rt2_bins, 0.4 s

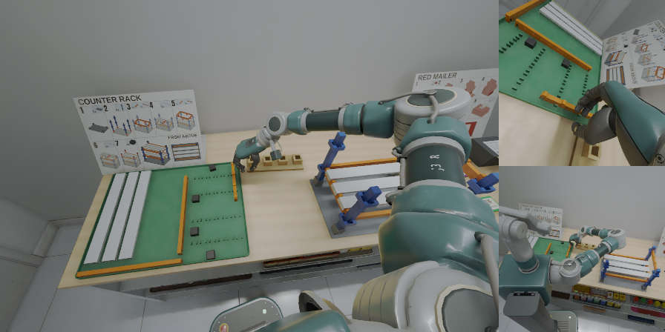R 542 -163 962, -1 0 -100, 35 94 -1, 17, tips 15 31 124, 23 63 125, 6 63 125, -10 40 66, -21 39 59. Base. Head -19 52. Camera 125 -30 1536, 58 -20 -79, -32 -95 0

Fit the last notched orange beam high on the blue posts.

0 143 161 93 128 128 154 210 128 128 128 128 128 128 128 128 128 128 128 128 128 128 128 128 128 128 128 128
